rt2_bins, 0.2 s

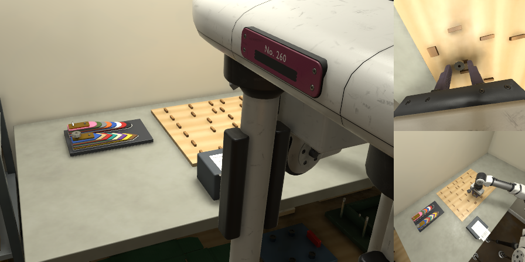R 665 -203 46, -1 0 -100, 100 -2 -1, 38. Base. Camera -343 438 620, 82 -35 -45, -39 -92 1

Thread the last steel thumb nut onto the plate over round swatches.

0 128 128 124 128 128 128 167 128 128 128
